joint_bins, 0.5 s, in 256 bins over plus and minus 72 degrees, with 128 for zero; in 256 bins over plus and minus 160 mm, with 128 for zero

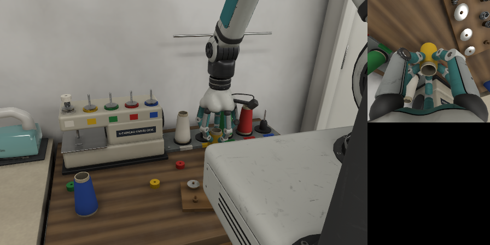R joints -3 39 109 0 32 -81, 559 26 110, 0 0 -100, 11 99 0, 34, tips 0 -25 146, 24 -8 146, 15 20 146, -14 20 146, -24 -8 146. Torso joints 748. Base. Camera -156 340 524, 86 -26 -44, -28 -96 2

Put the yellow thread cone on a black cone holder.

132 130 100 128 155 126 30 128 131 127 123 130 125 125 124 125 130 124 126 133 129 126 128 128 128 128
